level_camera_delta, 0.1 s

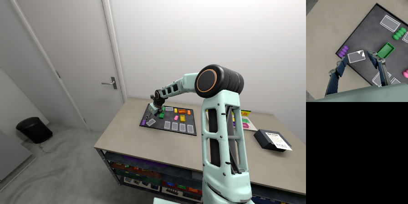R -9 596 592, -22 94 26, 74 -1 67, 78. Base. Camera 666, 0 60 80, 100 0 0

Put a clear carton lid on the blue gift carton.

R491507500501499501500 B500500500
